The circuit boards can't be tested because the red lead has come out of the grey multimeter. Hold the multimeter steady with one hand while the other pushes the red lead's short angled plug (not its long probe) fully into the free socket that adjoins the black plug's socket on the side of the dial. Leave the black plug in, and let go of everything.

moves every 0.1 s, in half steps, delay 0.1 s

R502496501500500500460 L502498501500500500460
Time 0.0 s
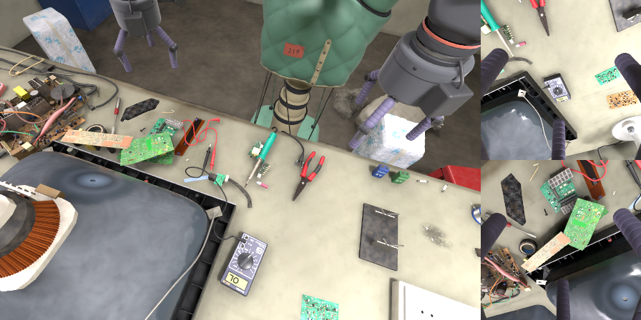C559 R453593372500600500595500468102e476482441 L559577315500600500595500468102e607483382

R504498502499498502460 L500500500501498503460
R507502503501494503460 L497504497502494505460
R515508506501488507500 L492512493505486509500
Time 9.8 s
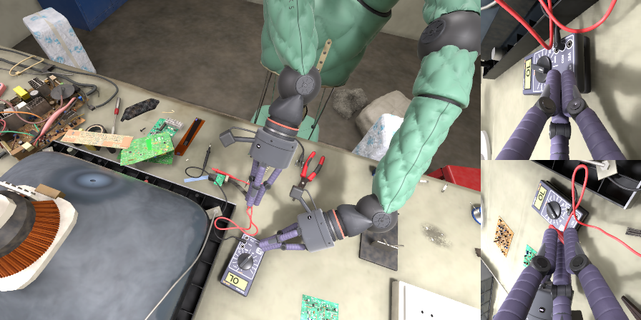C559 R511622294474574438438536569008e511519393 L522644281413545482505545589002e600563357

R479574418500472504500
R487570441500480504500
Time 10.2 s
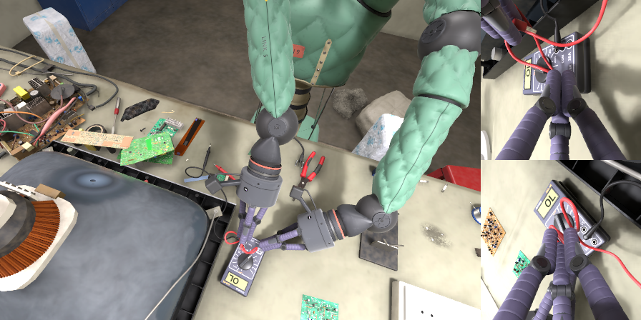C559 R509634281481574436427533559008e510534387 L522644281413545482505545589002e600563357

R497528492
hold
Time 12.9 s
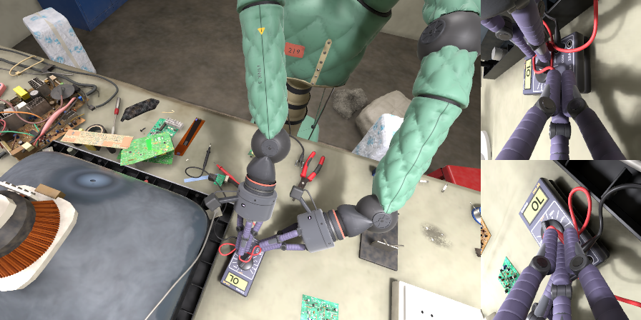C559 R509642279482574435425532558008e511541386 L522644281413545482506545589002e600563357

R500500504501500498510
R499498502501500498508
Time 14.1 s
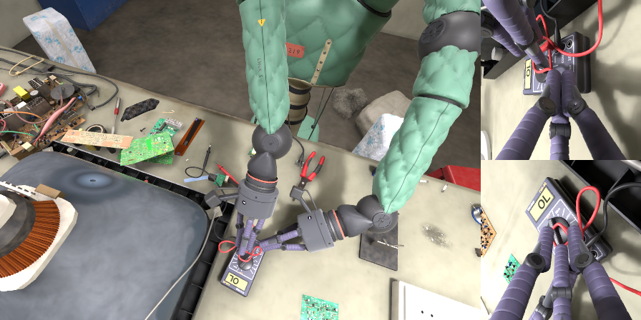C559 R509638279482574435425533558016e511538387 L522644281413545482506545589002e600563357

hold
hold
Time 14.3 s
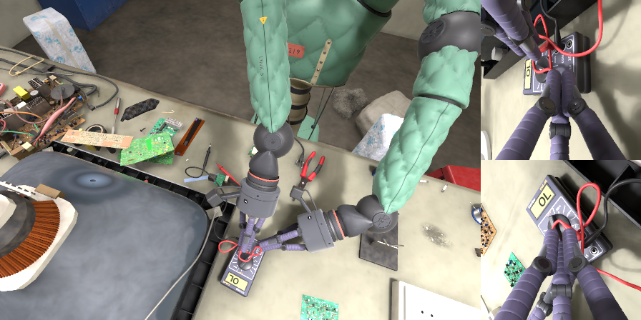C559 R510638280482574435425533558002e511537387 L522644281413545482506545589002e600563357

hold
hold
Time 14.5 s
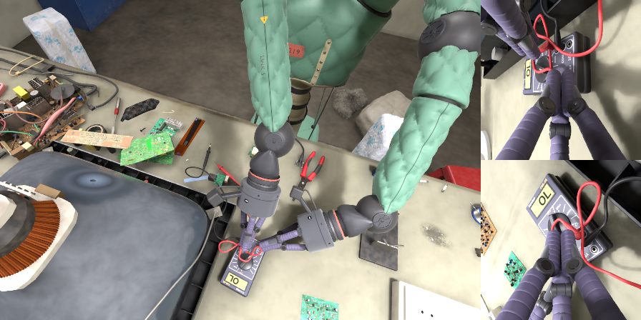C559 R510638280482574435425533558002e511537387 L522644281413545482506545589002e600563357

R499500502
R499504502
R498506504
R500510504
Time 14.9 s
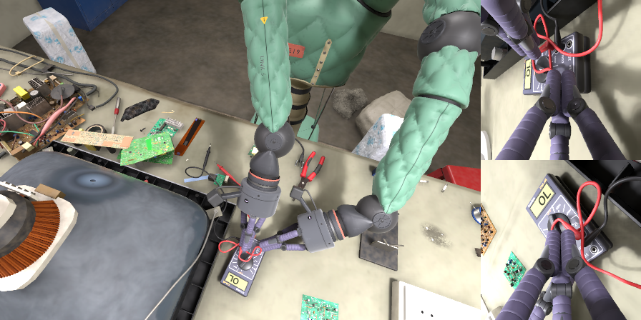C559 R510638280482574435425533558002e511538387 L522644281413545482506545589002e600563357

R500512504
R500514504
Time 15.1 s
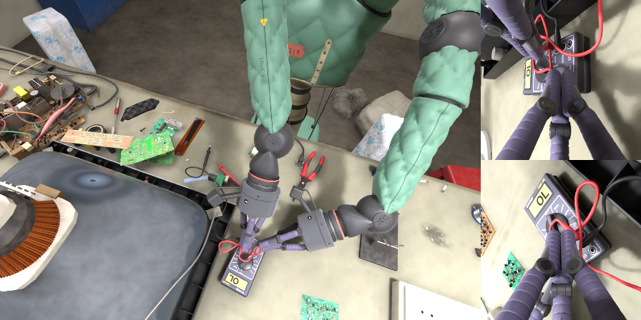C559 R510639280482574435426533558002e511538387 L522644281413545482506545589002e600563357

R500516504
R501522507
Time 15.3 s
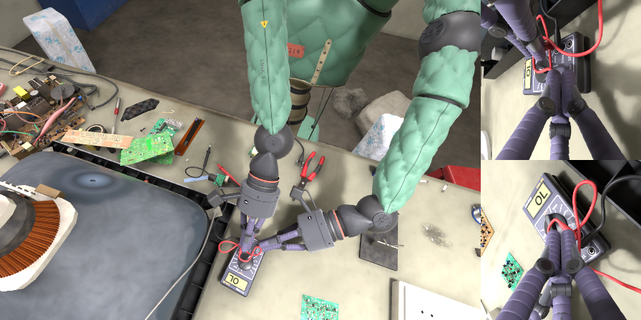C559 R510640280482574435425533558002e511539387 L522644281413545482506545589002e600563357

R501528509
R503532510
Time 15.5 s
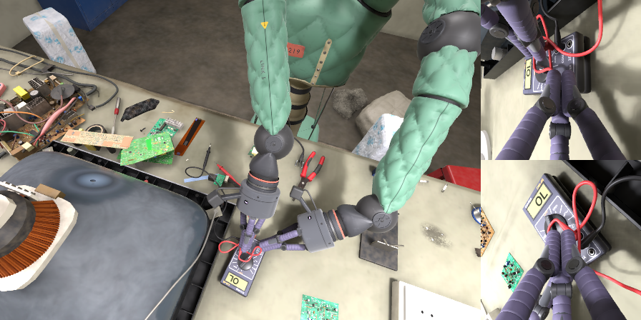C559 R510640280482573435425533558002e511540387 L522644281413545482505545589002e600563357

R502536512
hold
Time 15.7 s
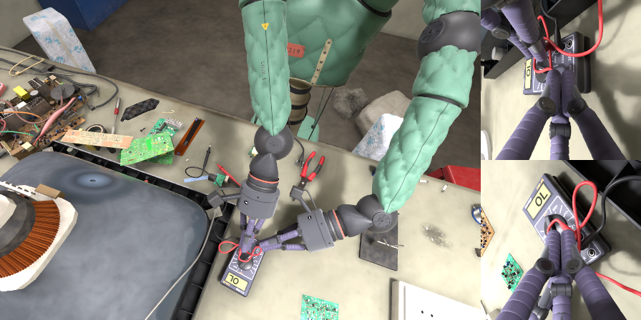C559 R510640280482573434425533558002e511541387 L522644281413545482505546589002e600564357

R500528511
hold
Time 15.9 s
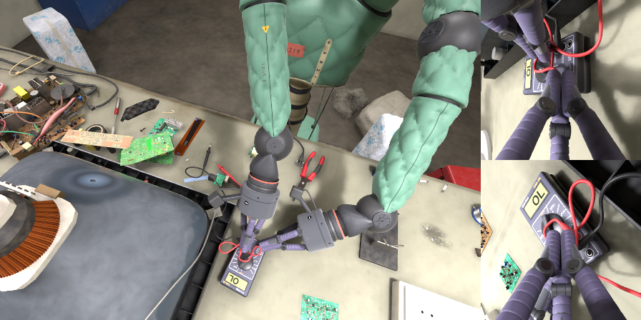C559 R510641280482573434425533557002e511541387 L522644281413545482505546589002e600564357

hold
R500512506
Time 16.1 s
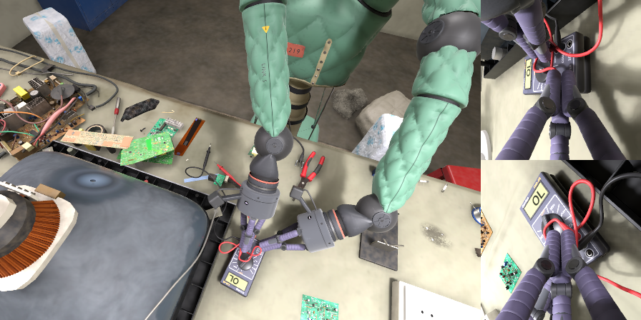C559 R510641280482573434425533557002e511541387 L522644281413545482505546589002e600564357

R500498504
R500492504
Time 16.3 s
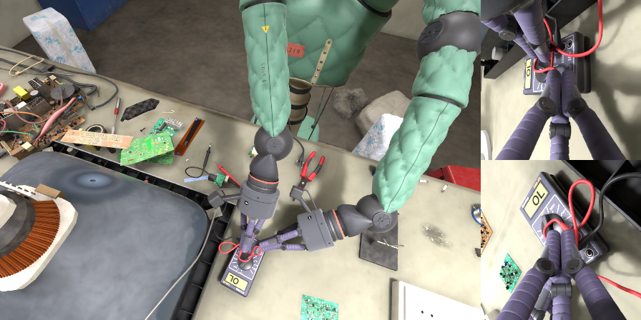C559 R510641280482573435425533558002e511541387 L522644281413545482505545589002e600564357

R500486506
R502472512 L501512507
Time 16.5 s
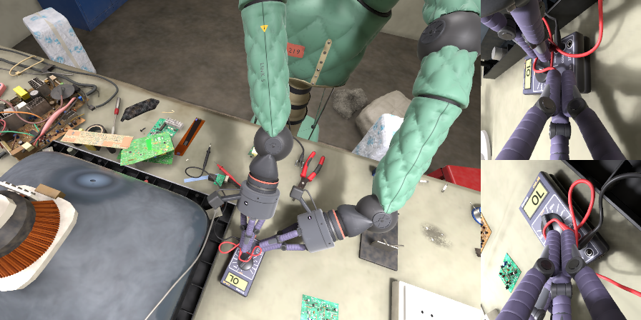C559 R510641280482574435425533558002e511540387 L522644281413545482505545589002e600563357

R504458517 L500508506
R505442530 L501498507
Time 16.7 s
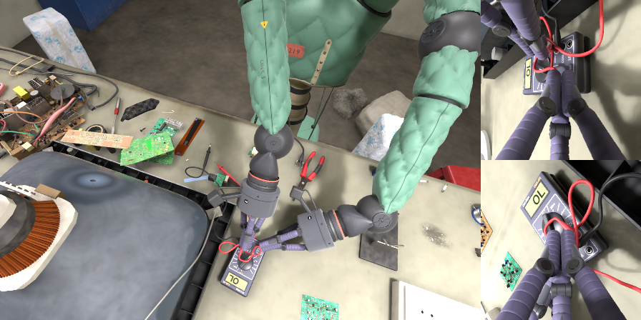C559 R510638281482574435426533558002e511537387 L522644281413545482505545589002e600563357

R506432543 L508488507
R501420561 L525474512
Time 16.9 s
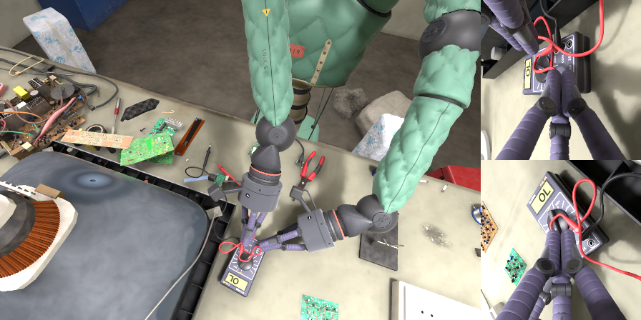C559 R511633284482574435425533558002e510531389 L522644281413546482506545589002e601562357

R499414577500500500540e478398538 L545460516
R493412590500500500540e472390547 L568442519
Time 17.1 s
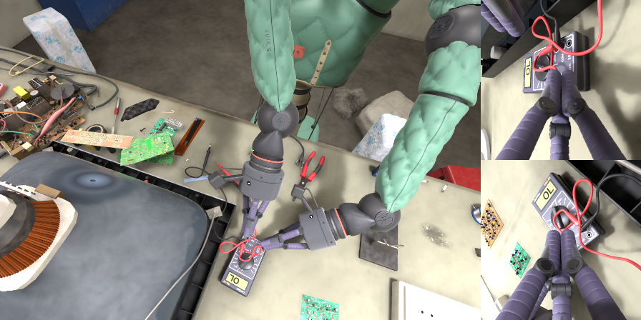C559 R511627289482574435425533558002e508522392 L525642282413547482506545589002e603557356

R490418593502500501540e474400552 L584432521500500500540
R487434579502500501540e479424547 L592424523500500500540
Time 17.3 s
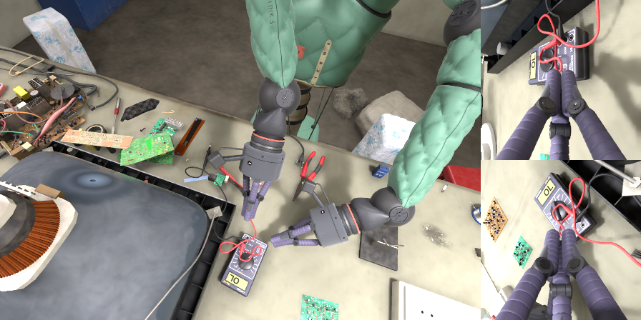C559 R510620296482574435425533558017e506513397 L531637283413546482505545589002e608549356

R490452561502500501530e485448537 L592420523500502500540
R493472538e490470520 L576430520500502500540
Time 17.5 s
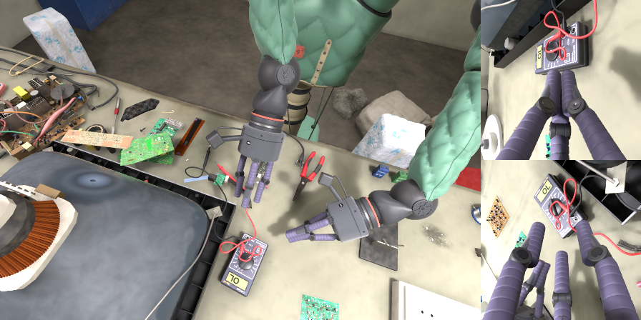C559 R509615302482574435425533558042e505507401 L539631285413546481505545589002e614541356

L557446514500502500540
L533468509501502498540
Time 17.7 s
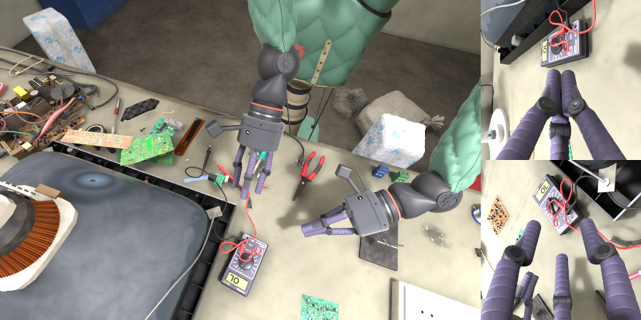C559 R509614304482574435425532558047e504505402 L544625286413546482505545589005e618536357

L515484506503502499540
L503492503500500500529
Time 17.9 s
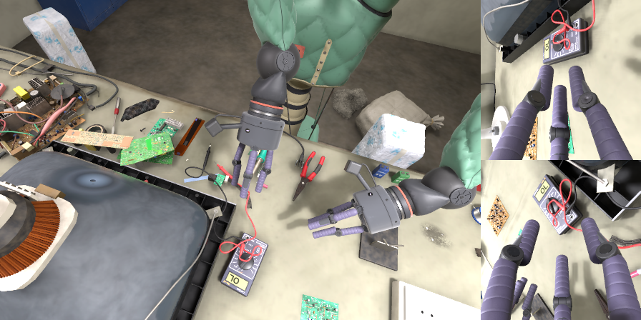C559 R509614304482574435425532558047e504505402 L546624287413547482506545589038e620534357

L498494504500500500500
L498496504
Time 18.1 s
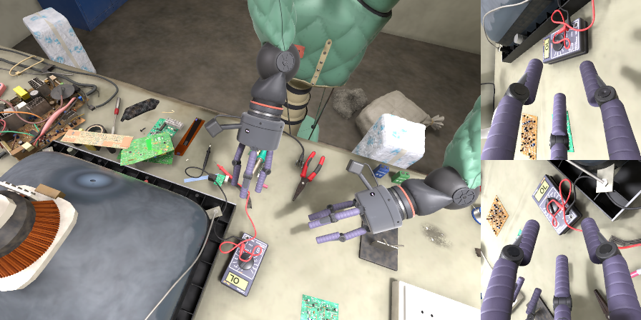C559 R509614304482574436425532558047e504505402 L546624287413547482506545589042e620534357

hold
hold
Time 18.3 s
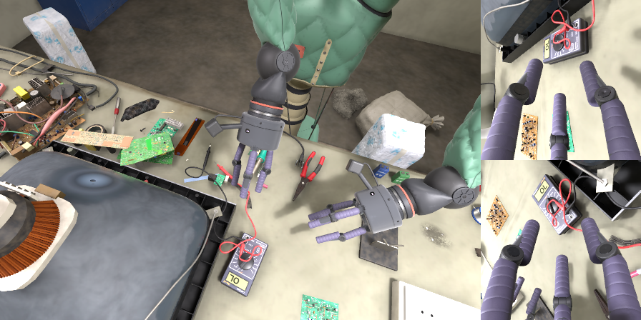C559 R509614304482574435425532558047e504505402 L546624287413547482506545589048e620534357

hold
hold
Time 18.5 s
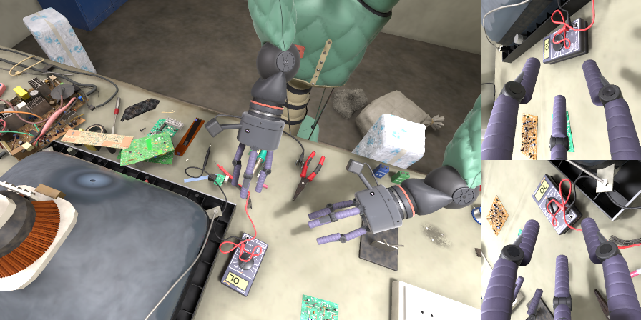C559 R509614304482574435425532558047e504505402 L546624287413547482506545589048e620534357

hold
hold
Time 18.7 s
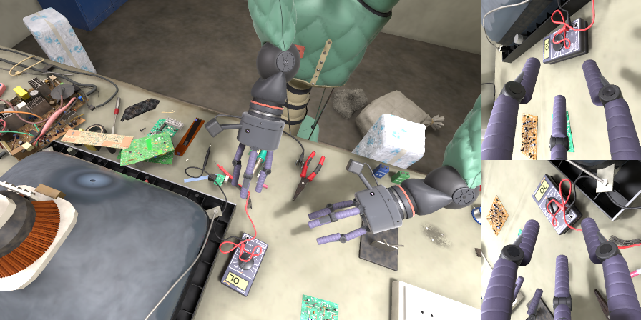C559 R509614304482574435425532558047e504505402 L546624287413547482506545589048e620534357

R498496504
hold
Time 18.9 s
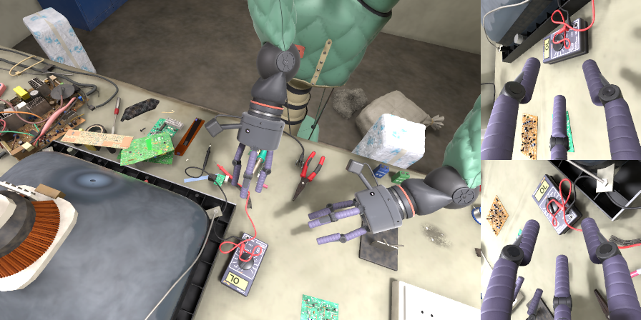C559 R509614304482574435425532558047e504505402 L546624287413547482506545589048e620534357

hold
hold
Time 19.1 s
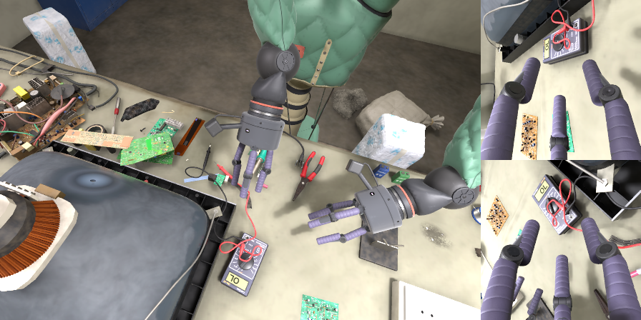C559 R509614304482574435425532558047e504505402 L546624287413547482506545589048e620534357

hold
R499496502
done
